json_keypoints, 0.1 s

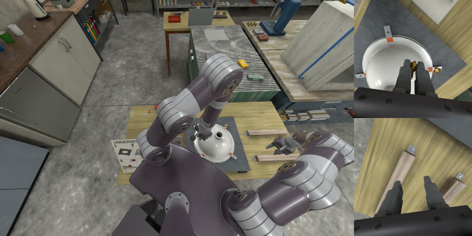R 524 -370 153, -1 0 -100, 25 97 0, 43. L 301 65 234, 0 0 -100, 43 90 0, 13. Base. Head 34 60. Camera -2 35 943, 41 28 -87, 56 -83 0
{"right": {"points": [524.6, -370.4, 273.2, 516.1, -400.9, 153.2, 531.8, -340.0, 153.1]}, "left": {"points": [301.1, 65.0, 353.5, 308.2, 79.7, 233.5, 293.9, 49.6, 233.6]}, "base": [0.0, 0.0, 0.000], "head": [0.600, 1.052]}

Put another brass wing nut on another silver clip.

{"right": {"points": [524.6, -369.8, 273.4, 516.0, -400.3, 153.4, 531.8, -339.4, 153.3]}, "left": {"points": [310.4, 17.5, 348.0, 314.3, 26.5, 227.9, 306.3, 7.9, 228.0]}, "base": [-0.1, 0.2, 0.000], "head": [0.598, 1.052]}
